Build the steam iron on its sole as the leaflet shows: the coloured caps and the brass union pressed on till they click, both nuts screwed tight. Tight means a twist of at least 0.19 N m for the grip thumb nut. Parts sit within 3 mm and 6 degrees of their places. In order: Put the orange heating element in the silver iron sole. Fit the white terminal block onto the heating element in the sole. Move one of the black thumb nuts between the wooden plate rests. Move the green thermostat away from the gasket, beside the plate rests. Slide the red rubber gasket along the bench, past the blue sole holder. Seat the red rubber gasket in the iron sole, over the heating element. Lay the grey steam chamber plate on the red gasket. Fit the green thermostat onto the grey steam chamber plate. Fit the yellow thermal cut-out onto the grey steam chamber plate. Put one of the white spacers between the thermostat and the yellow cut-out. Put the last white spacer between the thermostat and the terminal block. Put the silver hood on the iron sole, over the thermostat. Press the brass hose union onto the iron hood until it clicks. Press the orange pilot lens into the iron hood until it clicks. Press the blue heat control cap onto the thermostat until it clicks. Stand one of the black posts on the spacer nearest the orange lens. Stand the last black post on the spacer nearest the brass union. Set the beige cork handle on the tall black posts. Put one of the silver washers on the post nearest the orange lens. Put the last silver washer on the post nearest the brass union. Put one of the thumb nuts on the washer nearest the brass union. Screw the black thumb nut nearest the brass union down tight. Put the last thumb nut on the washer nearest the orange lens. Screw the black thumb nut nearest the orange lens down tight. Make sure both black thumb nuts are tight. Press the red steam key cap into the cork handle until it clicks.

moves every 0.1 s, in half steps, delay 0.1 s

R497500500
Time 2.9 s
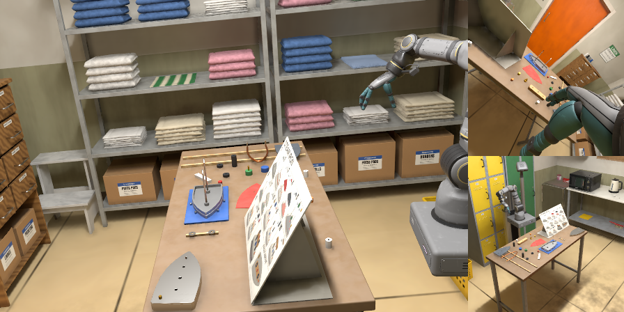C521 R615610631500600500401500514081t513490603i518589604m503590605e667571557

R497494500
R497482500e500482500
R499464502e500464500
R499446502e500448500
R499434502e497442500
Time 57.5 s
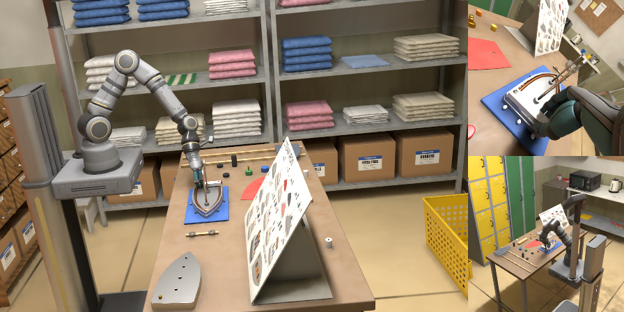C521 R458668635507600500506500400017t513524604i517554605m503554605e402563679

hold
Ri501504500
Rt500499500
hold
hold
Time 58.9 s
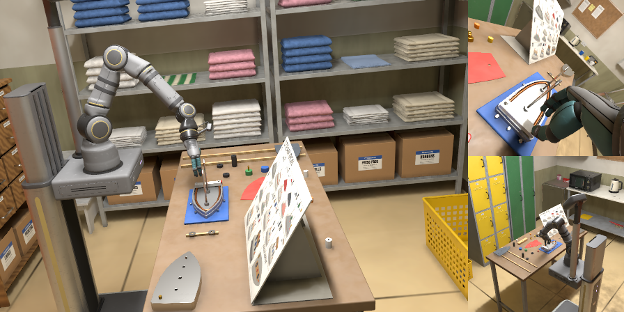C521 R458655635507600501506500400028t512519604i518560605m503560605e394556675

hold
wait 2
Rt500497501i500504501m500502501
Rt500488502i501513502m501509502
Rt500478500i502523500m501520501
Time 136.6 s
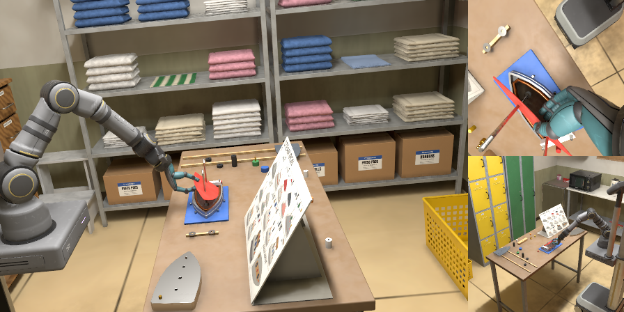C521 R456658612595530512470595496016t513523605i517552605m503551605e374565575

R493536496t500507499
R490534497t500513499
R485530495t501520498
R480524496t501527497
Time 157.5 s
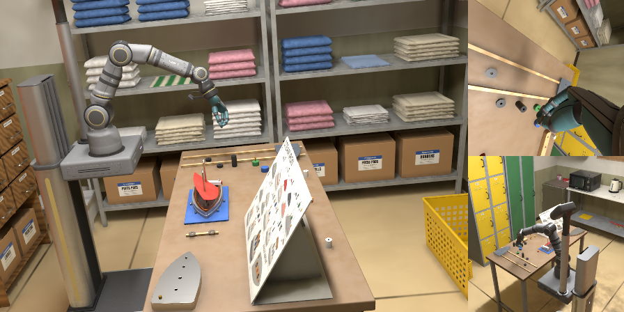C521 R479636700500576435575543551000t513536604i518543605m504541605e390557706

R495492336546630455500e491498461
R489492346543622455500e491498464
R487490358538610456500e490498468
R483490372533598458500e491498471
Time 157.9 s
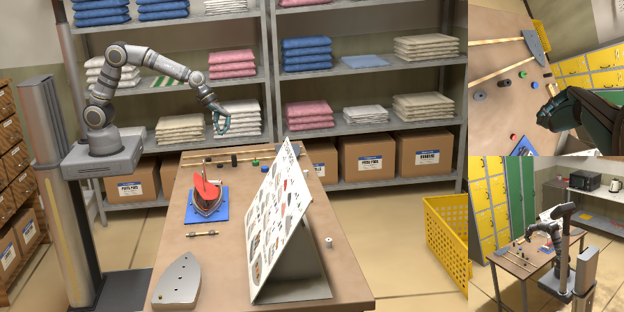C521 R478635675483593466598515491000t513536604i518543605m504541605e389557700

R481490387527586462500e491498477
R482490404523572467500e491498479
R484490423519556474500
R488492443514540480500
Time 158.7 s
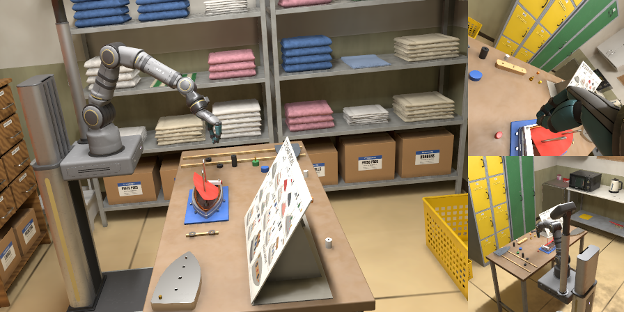C521 R474633650500600496572498431000t513536604i518543605m504541605e387556694

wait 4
R499500502
hold
hold
hold
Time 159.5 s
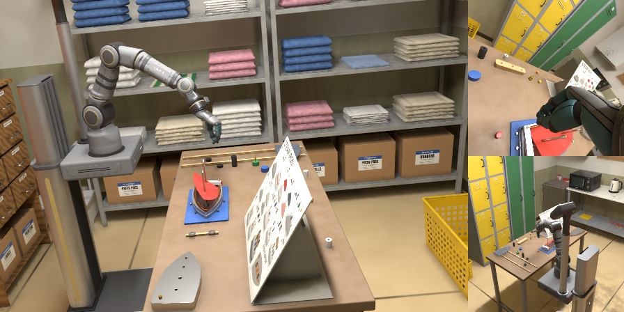C521 R474633649500600496571498430000t513536604i518543605m504541605e387556695

R503520481
R506542463
R508566444
R509582437
R505590444
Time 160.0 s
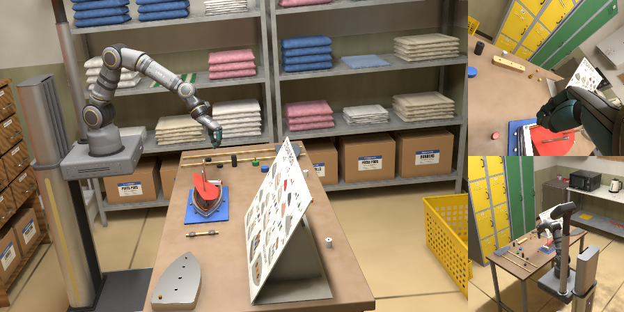C521 R475638645500600496571498430000t513536604i518543605m504541605e390558692

R501588456
R498578469
R497562479
R499540489
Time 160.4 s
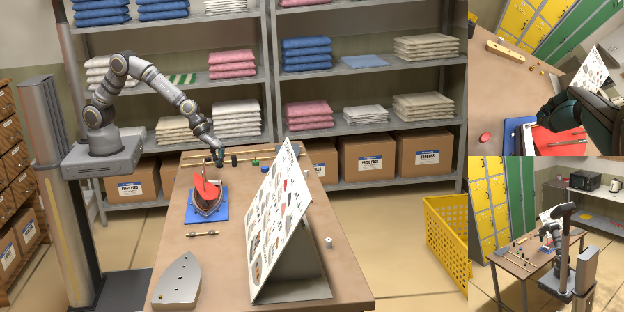C521 R475652637500600497571498430000t513536604i518543605m504541605e397564688

R500520494
hold
R500502500i499497499
Rt500504499
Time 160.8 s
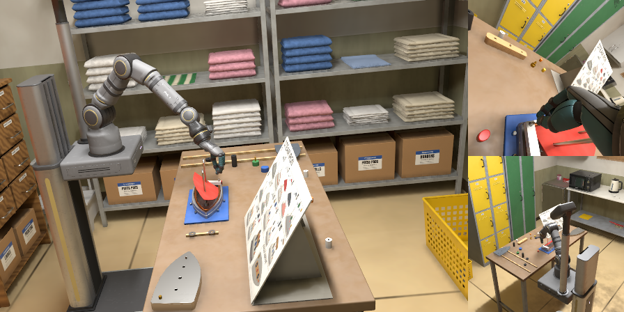C521 R475657636500600496571498430000t513536604i518543605m504541605e399567687

hold
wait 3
R500512494
R498524490
R498530490t500503499
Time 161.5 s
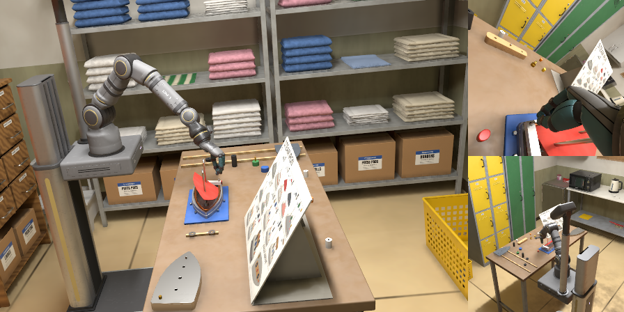C521 R475658636500600496571498430000t512536604i518544605m504541605e399567687

R498526493
R500520497
R500518500
R500516500i500497499
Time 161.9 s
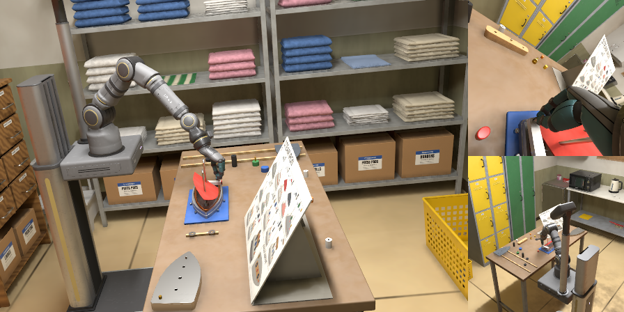C521 R475663634500600496571498430000t512536604i518544605m504541605e401569686

R500516500t501506498i499495499
R500516500
Rm500498499
Rt502506499i500495498
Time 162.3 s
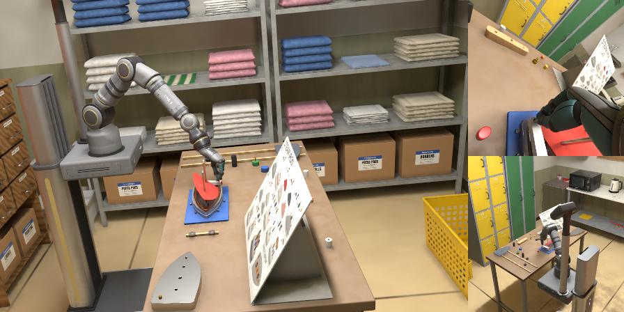C521 R475663635501600496571497430000t511537603i517543606m504542605e402569687

hold
hold
Rt502506498i499495498
Rt502507497i499494497
Rt502506498i499494498m500497499
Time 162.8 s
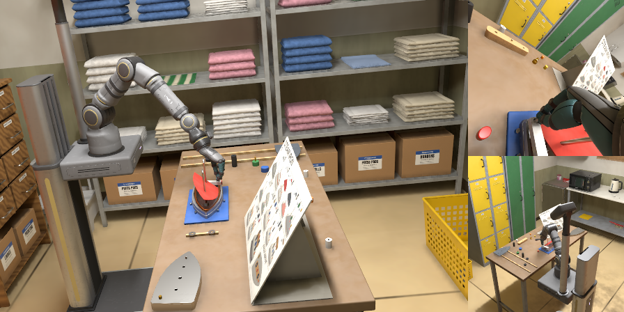C521 R475663635501600496571497430000t511539604i518543606m503542605e402569687

R500508497502498501500t502504499i499495498
R498496499499496502500
R496482502496490502500t501502499i500497499m500499499
R491468508489480504500t500501500i501500500m500501500
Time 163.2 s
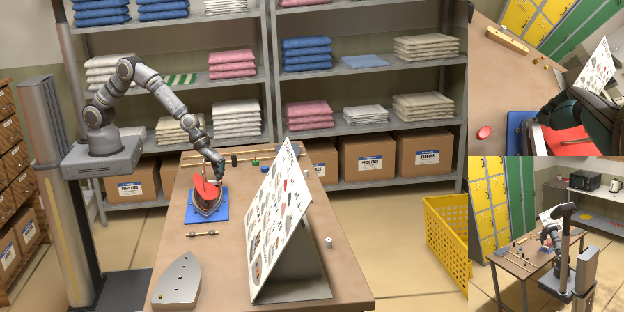C521 R475663635500600496572497431000t511538604i518543606m503542605e402569686

R487460512485470505500t501495500i500505500m500505500
R486460517481462507500t501488501i500510501m500510500
R483468517478458507500t501483500i500513500m500511500
R480472517478456507500t501480500i499517499m501517500
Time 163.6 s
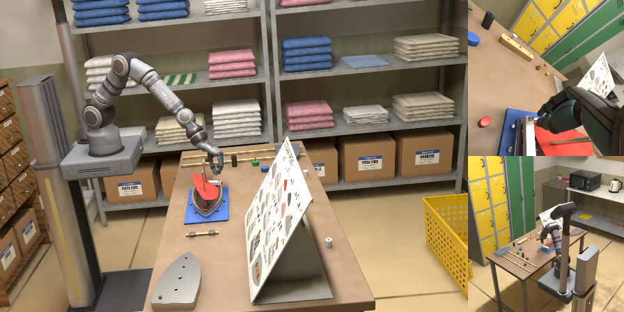C521 R473657636499599487583494444006t512531604i518550606m503549605e398565688

R476476516479456509500t501480500i499518499m501519500
R474480515478456510500t500480500i499519500m500520500
R470486511478458510500i500513500m500513500
R468492510478458510500
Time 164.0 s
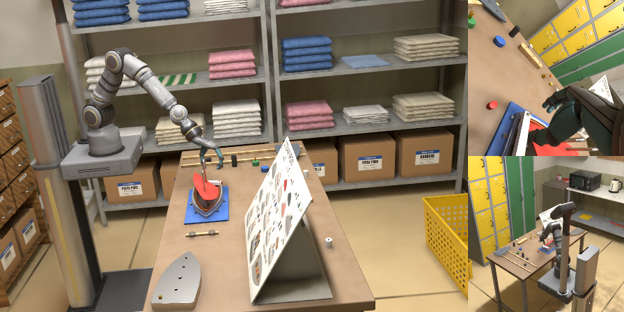C521 R469653638499597475594492467051t512508605i517572606m503572606e392561688

R461496506480458512500
R456500499478458513500
R458502488481464513500
R470506477485470511500
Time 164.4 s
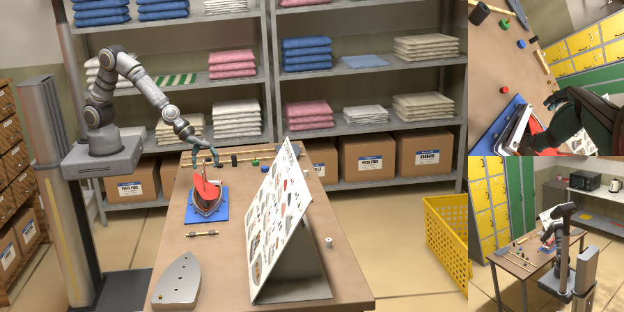C521 R464652639500594465599495487060t512503604i518576605m503575605e387558688

R480506468491480508500
R491506461
R497506461
R499504465
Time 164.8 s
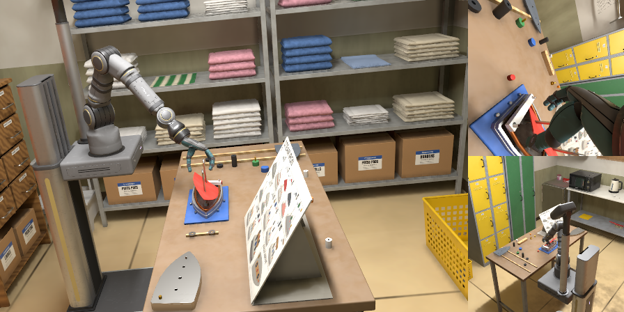C521 R459653634500591458600500501060t512503604i518576605m503575605e382558681

R500502466
R499502470
R499502476
R500502484
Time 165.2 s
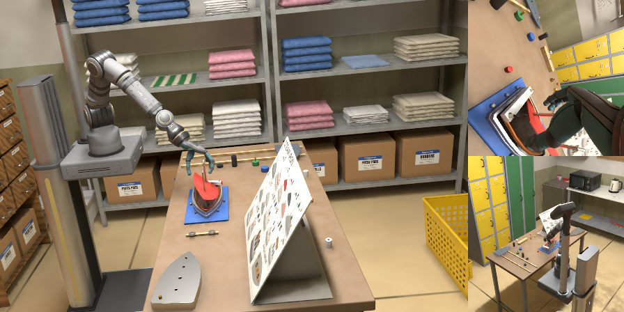C521 R459654629500591458600500501060t512503604i518576605m503575605e379560674

R501500493
hold
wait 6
Rt501507500i500495500m500494500
Rt501512500i500489500m500489500
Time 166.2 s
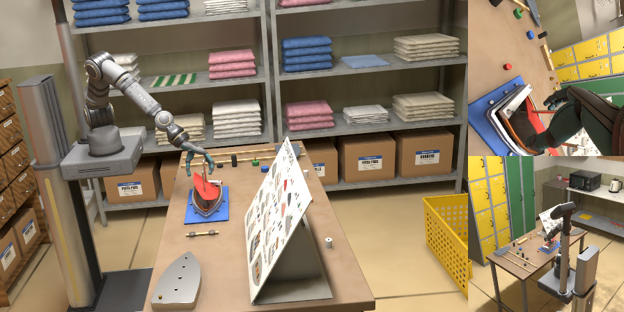C521 R459654627501591458600500501060t512503604i518576605m503575605e378561672

Rt500512500i500488500m500489500
Rt500505500i500498500m500499500
Rt501515498i500492499m500496499
Rt502526494i500485497m500492498
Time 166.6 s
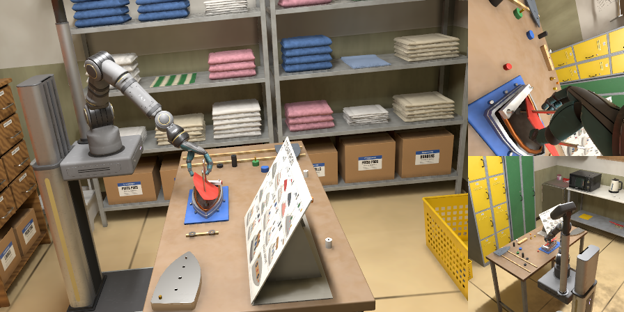C521 R459654627501591458600500501040t513513604i518565606m503565606e378561672

Rt503532490i499480495m500489497
Rt502527491i499486496m500492497
Rt500499500i499502500m501500500
Rt501497501
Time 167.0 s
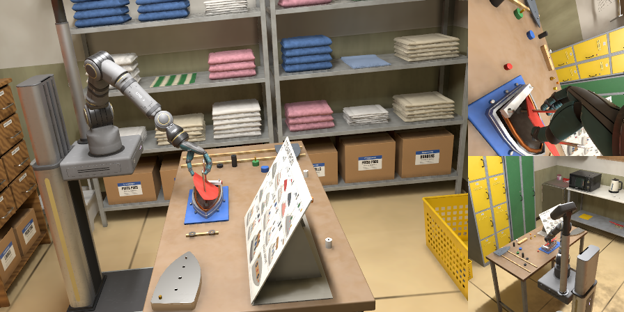C521 R459654627500591458600500501031t512518604i519560605m502563605e378561672

Rt501494501i500509502
Ri500508502
Ri500509502
Ri500510502m501499500
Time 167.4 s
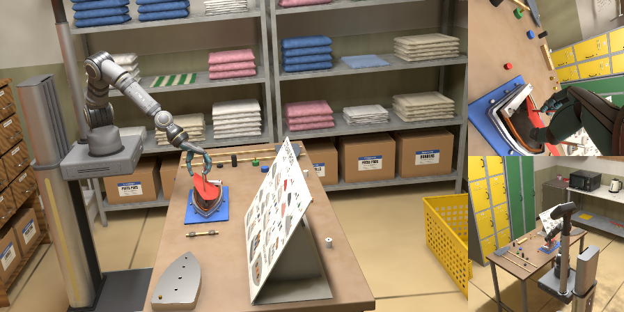C521 R459654627500591458600500501033t513514605i518556604m503563605e378561672

Rt500501500i500511501
Rt499500500i500514501m502500500
Rt500495500i499521500m502507500
Rt500492500i499526499m502511500
Ri498527498m502511499
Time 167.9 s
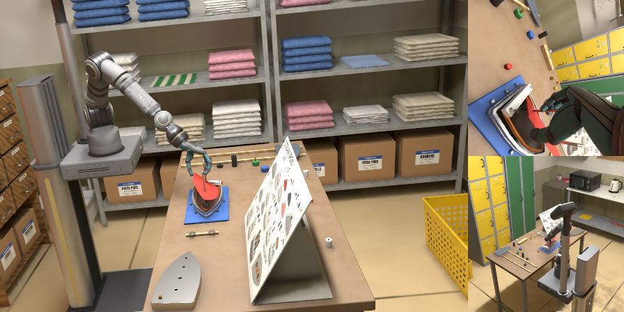C521 R458654627500591458600500501037t512513604i518560605m503566606e378561672

Ri499512499m501506499
Ri500495501m499500500
R500500500i501489502
R497514503496500502500m499497500
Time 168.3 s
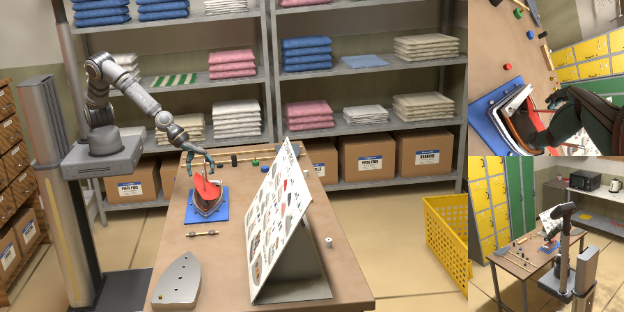C521 R459654627501591458600500501059t513507604i517582604m505575605e378561672

R500510500490500502500
R504500498482500500500
R505490494476500498500
R505488491476500498500
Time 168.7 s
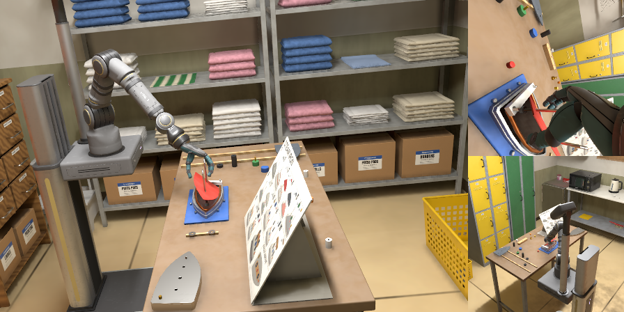C521 R459656627500589455600501501054t513506604i518573606m504573605e385560679

R503488490479500497500
R502492491483502499500
hold
hold
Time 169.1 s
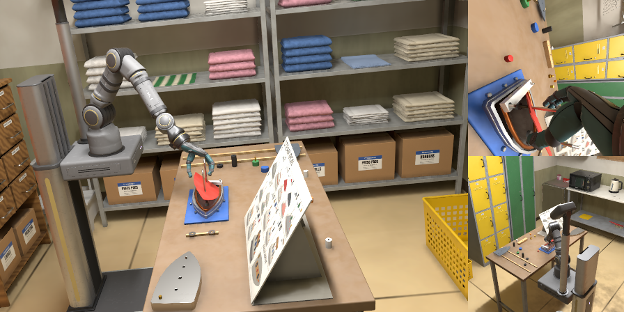C521 R459654625501583445600500502054t513506604i518573606m504573605e393561690

Rt500501500
Rt500506500i500495500m500494500
Rt500511500i500489500m500489500
Rt500502500i499500500m500499500
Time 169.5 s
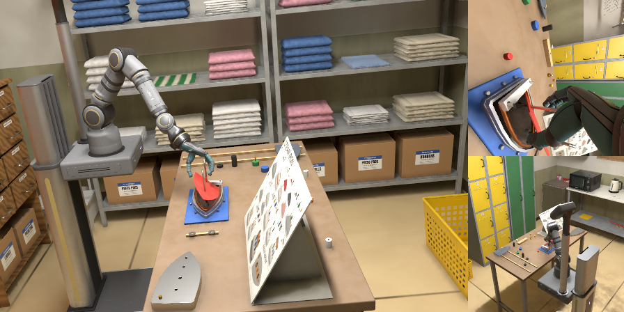C521 R460654625501582443600500501051t513508604i518572606m504571605e394561692

Rt500509499i500496499m500498499
Rt501517497i500490498m500497499
Rt502527493i500482497m500491498
Rm500492499
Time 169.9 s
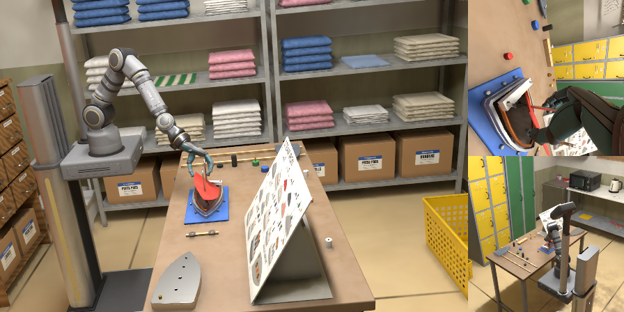C521 R459654625501582443600500501038t513515604i518567605m504566604e394561692

Rt502526493i499481496m500493499
Ri499480496
Rt501524493
Rt499500500i501494500m500505502
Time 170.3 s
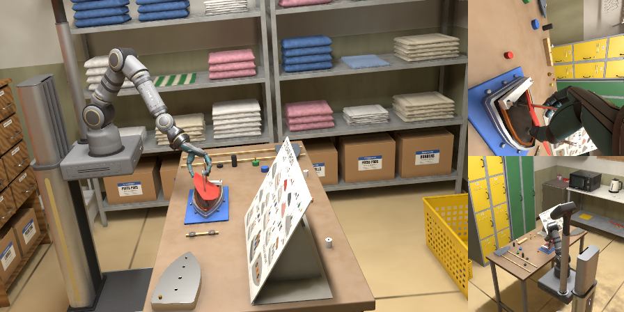C521 R459654625501582443600500500032t514517604i517567605m504557603e394561692

Rt498499500
Rt497500500i501494500
Ri501493500
Ri501492499
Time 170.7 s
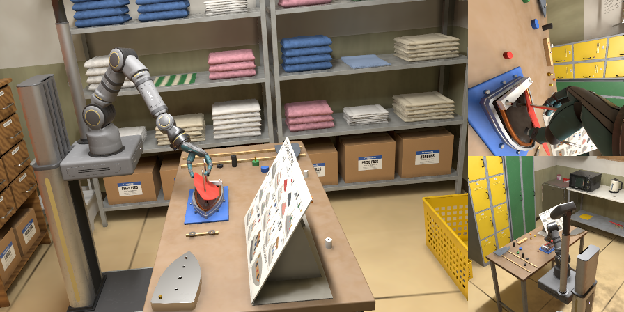C521 R459654625501582443600500500037t514514605i517566606m504561605e395561692

Rt498506499i501492499
Rt498507499i501491498
Rt498508499
Rt498509499i501491498
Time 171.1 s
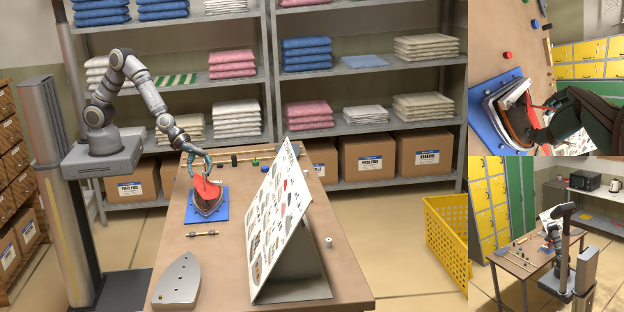C521 R460654625501582443600499500038t513512605i517565606m504561605e395561692

Rt499510499i501490498
Rt499511499
Rt499511499i501489498
Rt500512499
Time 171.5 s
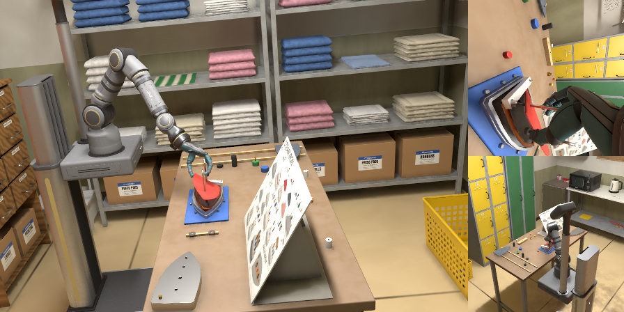C521 R460654625500582443600500500037t512513605i518564605m504561605e395561692

Ri500488498
Rt500513498
Ri500487498
Rt501514498
